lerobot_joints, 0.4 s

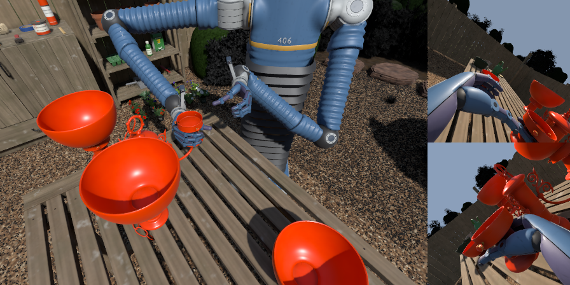R joints 92 81 -124 130 113 37 47, 584 -281 156, 42 91 0, 91 -42 1, 22, tips 21 9 147, 22 51 141, 6 43 138, -11 56 136. L joints 37 2 -78 127 -57 -104 135, 489 -213 212, 84 -53 -12, -55 -83 -12, 75, tips 15 4 142, 23 -87 142, 6 -86 142, -11 -86 138. Torso joints 321. Camera 1111 -133 651, -70 -14 -70, -17 99 -3
{"right_j1.pos": 91.6, "right_j2.pos": 80.8, "right_j3.pos": -124.0, "right_j4.pos": 129.9, "right_j5.pos": 112.8, "right_j6.pos": 37.5, "right_j7.pos": 47.3, "right_grip.pos": 19, "right_thumb_x.pos": 21.4, "right_thumb_y.pos": 9.4, "right_thumb_z.pos": 146.6, "right_index_x.pos": 22.3, "right_index_y.pos": 50.9, "right_index_z.pos": 141.3, "right_middle_x.pos": 5.7, "right_middle_y.pos": 42.7, "right_middle_z.pos": 138.2, "right_ring_x.pos": -10.8, "right_ring_y.pos": 55.8, "right_ring_z.pos": 136.3, "left_j1.pos": 37.1, "left_j2.pos": 2.3, "left_j3.pos": -78.1, "left_j4.pos": 126.6, "left_j5.pos": -56.9, "left_j6.pos": -104.0, "left_j7.pos": 135.3, "left_grip.pos": 65, "left_thumb_x.pos": 14.7, "left_thumb_y.pos": 3.8, "left_thumb_z.pos": 142.0, "left_index_x.pos": 23.2, "left_index_y.pos": -87.0, "left_index_z.pos": 142.4, "left_middle_x.pos": 6.2, "left_middle_y.pos": -86.1, "left_middle_z.pos": 142.2, "left_ring_x.pos": -10.6, "left_ring_y.pos": -85.9, "left_ring_z.pos": 137.9, "t1.pos": 321.2}

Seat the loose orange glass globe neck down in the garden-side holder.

{"right_j1.pos": 91.7, "right_j2.pos": 80.8, "right_j3.pos": -124.0, "right_j4.pos": 129.9, "right_j5.pos": 112.9, "right_j6.pos": 37.0, "right_j7.pos": 48.1, "right_grip.pos": 6, "right_thumb_x.pos": 23.7, "right_thumb_y.pos": 22.6, "right_thumb_z.pos": 147.3, "right_index_x.pos": 19.8, "right_index_y.pos": 36.9, "right_index_z.pos": 136.1, "right_middle_x.pos": 5.7, "right_middle_y.pos": 42.6, "right_middle_z.pos": 138.1, "right_ring_x.pos": -11.7, "right_ring_y.pos": 54.6, "right_ring_z.pos": 136.2, "left_j1.pos": 37.0, "left_j2.pos": 2.9, "left_j3.pos": -77.6, "left_j4.pos": 127.2, "left_j5.pos": -56.5, "left_j6.pos": -103.3, "left_j7.pos": 133.8, "left_grip.pos": 80, "left_thumb_x.pos": 14.8, "left_thumb_y.pos": 12.0, "left_thumb_z.pos": 142.2, "left_index_x.pos": 23.2, "left_index_y.pos": -89.6, "left_index_z.pos": 142.3, "left_middle_x.pos": 6.2, "left_middle_y.pos": -88.9, "left_middle_z.pos": 142.2, "left_ring_x.pos": -10.6, "left_ring_y.pos": -90.0, "left_ring_z.pos": 137.4, "t1.pos": 321.1}
